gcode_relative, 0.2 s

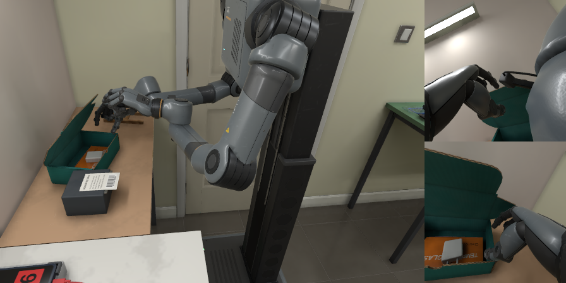R 531 -189 101, 38 26 -89, 78 -60 16, 34, tips 17 12 124, 27 81 125, 6 44 75, -13 40 67. L 481 -75 228, 81 -27 -53, -57 -10 -82, 26, tips 17 -17 124, 26 -75 125, 6 -44 75, -13 -40 67. Base. Camera 328 766 626, -18 -83 -53, -98 17 6

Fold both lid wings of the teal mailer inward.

T1 G91 G1 X4.0 Y-0.3 Z-5.3
T2 G91 G1 X0.1 Y-0.4 Z0.2 A0.0 B0.0 C0.0 S25.8
